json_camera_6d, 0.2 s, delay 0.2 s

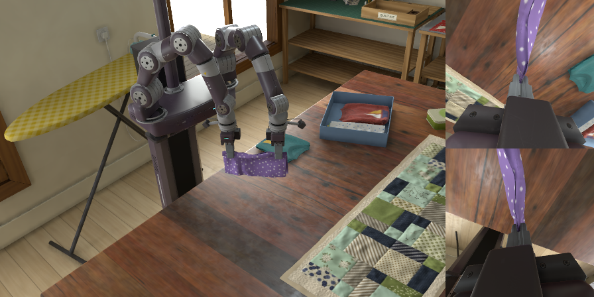R 32 22 1759, 10 82 56, -15 57 -81, 4. L 218 26 1724, 9 83 56, 16 -56 81, 5. Base. Camera 1214, -9 -82 -56
{"right": {"position": [0.032, 0.022, 1.759], "rotation": [0.983, 0.006, -0.181, -0.152, 0.571, -0.807], "gripper": 0.004}, "left": {"position": [0.218, 0.026, 1.724], "rotation": [-0.984, -0.018, 0.178, 0.157, -0.564, 0.811], "gripper": 0.005}, "base": [0.000, 0.000, 0.000]}

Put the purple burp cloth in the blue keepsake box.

{"right": {"position": [0.033, 0.021, 1.760], "rotation": [0.984, 0.008, -0.181, -0.153, 0.568, -0.808], "gripper": 0.005}, "left": {"position": [0.219, 0.025, 1.725], "rotation": [-0.984, -0.020, 0.177, 0.157, -0.562, 0.812], "gripper": 0.006}, "base": [-0.009, 0.054, -0.017]}
